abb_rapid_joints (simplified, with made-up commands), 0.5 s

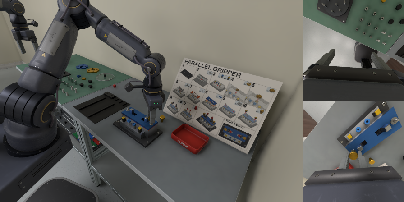R joints -14 46 -93 105 46 62 146, 301 -503 98, -1 0 -100, 82 57 0, 25. L joints -1 12 -3 94 -20 74 3, 434 296 230, 0 0 -100, 0 -100 0, 110. Torso joints 528. Base. Camera -172 -666 494, 80 28 -53, 35 -94 4
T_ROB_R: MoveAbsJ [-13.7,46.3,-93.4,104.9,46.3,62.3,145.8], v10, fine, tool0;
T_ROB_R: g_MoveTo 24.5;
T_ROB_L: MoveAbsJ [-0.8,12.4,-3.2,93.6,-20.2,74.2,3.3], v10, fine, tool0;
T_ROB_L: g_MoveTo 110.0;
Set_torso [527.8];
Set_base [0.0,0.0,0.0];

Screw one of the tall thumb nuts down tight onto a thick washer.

T_ROB_R: MoveAbsJ [-13.8,46.4,-93.6,105.0,46.4,62.4,146.5], v10, fine, tool0;
T_ROB_R: g_MoveTo 39.4;
Set_base [0.2,0.1,0.0];
